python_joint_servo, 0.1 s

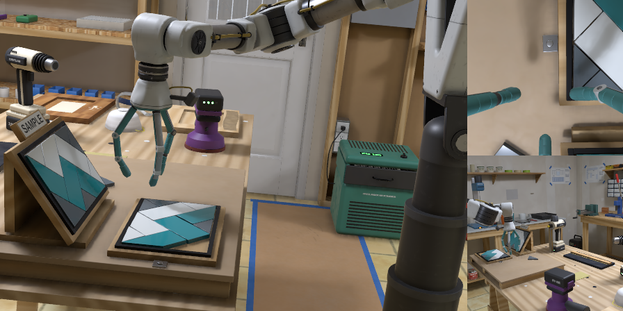R joints 57 36 -74 100 62 -92 6, 568 -151 105, 1 -2 -100, 59 81 -1, 67, tips 0 -40 200, 34 20 199, -34 20 199. Torso joints 489. Base. Camera 450 1139 534, -4 -96 -28, -100 2 9
arm.servo_j([0.998, 0.624, -1.285, 1.748, 1.082, -1.599, 0.110])
arm.gripper.move(0.067)
arm.move_thumb(0.000, -0.040, 0.200)
arm.move_index(0.034, 0.020, 0.199)
arm.move_middle(-0.034, 0.020, 0.199)
torso.move(0.489)
base.move(0.000, 0.000, 0.000)

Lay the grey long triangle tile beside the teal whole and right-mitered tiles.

arm.servo_j([1.054, 0.629, -1.285, 1.567, 1.138, -1.544, -0.118])
arm.move_index(0.035, 0.020, 0.199)
